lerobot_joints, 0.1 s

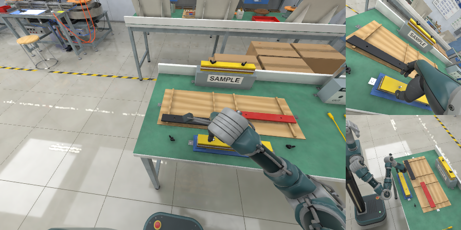R joints 36 36 -45 134 21 -110 63, 444 -95 94, 0 -2 -100, 99 -14 0, 47, tips 15 16 125, 24 78 125, 7 78 126, -10 40 66, -22 39 59. Torso joints 662. Base. Camera 128 9 572, 62 10 -78, 16 -99 0
{"j1.pos": 35.8, "j2.pos": 35.6, "j3.pos": -45.2, "j4.pos": 134.0, "j5.pos": 21.2, "j6.pos": -110.0, "j7.pos": 62.9, "grip.pos": 49, "thumb_x.pos": 15.4, "thumb_y.pos": 15.6, "thumb_z.pos": 124.8, "index_x.pos": 24.1, "index_y.pos": 77.7, "index_z.pos": 125.5, "middle_x.pos": 6.8, "middle_y.pos": 77.9, "middle_z.pos": 125.6, "ring_x.pos": -10.1, "ring_y.pos": 40.0, "ring_z.pos": 65.9, "little_x.pos": -21.7, "little_y.pos": 38.9, "little_z.pos": 59.3, "t1.pos": 662.3, "forward.pos": 0.0, "left.pos": 0.0, "turn_left.pos": 0.0}

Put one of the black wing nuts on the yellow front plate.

{"j1.pos": 43.8, "j2.pos": 28.8, "j3.pos": -56.4, "j4.pos": 130.5, "j5.pos": 19.6, "j6.pos": -115.9, "j7.pos": 74.2, "grip.pos": 49, "thumb_x.pos": 15.3, "thumb_y.pos": 15.9, "thumb_z.pos": 124.8, "index_x.pos": 24.1, "index_y.pos": 77.6, "index_z.pos": 125.5, "middle_x.pos": 6.8, "middle_y.pos": 77.7, "middle_z.pos": 125.6, "ring_x.pos": -10.2, "ring_y.pos": 40.0, "ring_z.pos": 65.9, "little_x.pos": -21.0, "little_y.pos": 39.3, "little_z.pos": 59.3, "t1.pos": 662.2, "forward.pos": 0.0, "left.pos": 0.0, "turn_left.pos": 0.0}
